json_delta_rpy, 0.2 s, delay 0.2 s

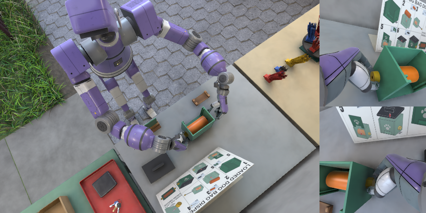R 557 66 890, -43 71 -56, 78 -2 -63, 10, tips 14 30 124, 15 65 125, 6 45 63, -10 43 56. L 557 247 891, -9 -75 -66, -99 1 12, 15, tips 14 -26 124, 15 -67 125, 7 -45 63, -10 -43 56. Base. Camera 759 -143 2037, -34 16 -93, 58 81 -7

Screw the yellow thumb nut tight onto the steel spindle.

{"right": {"grip": 0.00}, "left": {"position": {"x": -0.2, "y": 0.8, "z": -0.3}, "rotation": {"roll": 0.0, "pitch": -7.6, "yaw": 0.0}, "grip": 0.00}}
